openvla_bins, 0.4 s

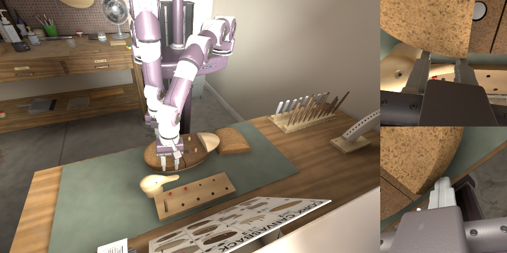R -143 42 803, -3 79 62, -99 -12 10, 0. L -78 153 677, -4 84 54, 98 -6 17, 37. Base. Camera 644, 4 -76 -65

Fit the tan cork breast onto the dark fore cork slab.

125 116 128 128 128 128 0 130 122 118 128 128 128 98 128 128 128
